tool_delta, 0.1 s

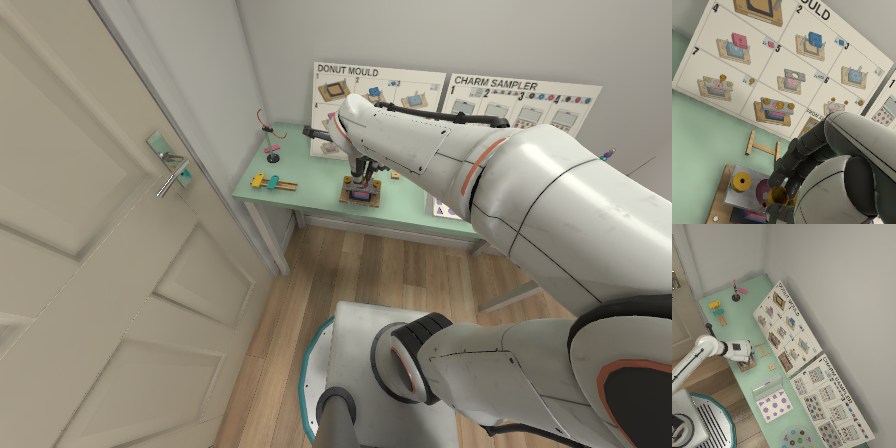R 79 489 491, 1 100 1, 45 -1 89, 14, tips 21 48 176, 34 84 178, 9 83 177, -14 61 80, -31 60 72. Base. Camera 584, 0 83 55, 100 0 0

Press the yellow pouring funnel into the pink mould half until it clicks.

R500501501500500500486t504533487i496483493m499486493r500500500l501500500 B500500500
